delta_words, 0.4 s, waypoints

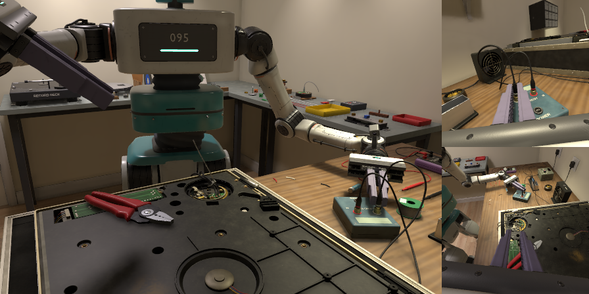R -169 81 464, 69 64 35, 31 18 -93, 20. L 355 336 643, -34 14 -93, -94 1 34, 10. Base. Camera 401, 0 32 95, 100 -1 0

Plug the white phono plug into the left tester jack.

R right 1 near 1 tipaway 0 L down 14 tipaway 1 close 10 B500500500
